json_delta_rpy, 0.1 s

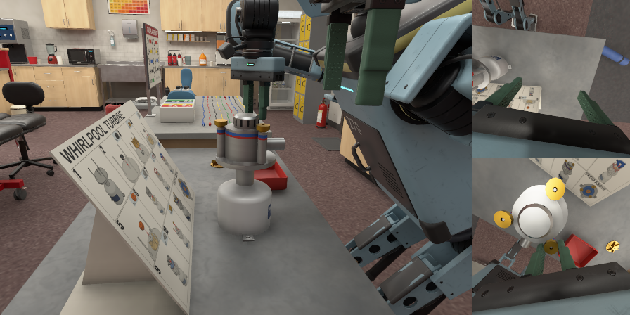R 378 62 249, -1 0 -100, 81 -58 -1, 26. L 294 418 347, 0 0 -100, 0 100 0, 110. Base. Camera 398 741 375, 3 -95 -32, -100 -4 1

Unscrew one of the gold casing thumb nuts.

{"right": {"position": {"x": 0.0, "y": 0.1, "z": 0.0}, "rotation": {"roll": -0.3, "pitch": 0.2, "yaw": 9.7}, "grip": 0.15}}
